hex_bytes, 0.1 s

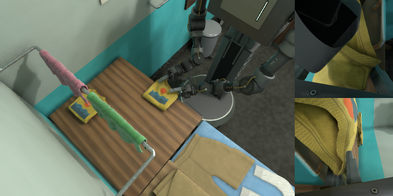R 60 1112 697, -87 19 -45, -14 -98 -15, 9. L 132 1123 612, -98 16 -9, 14 98 15, 90. Base. Camera 1882, -2 89 46, 100 2 0

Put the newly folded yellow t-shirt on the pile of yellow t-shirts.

800800800800800800F628097E37F88008008002DF800800800
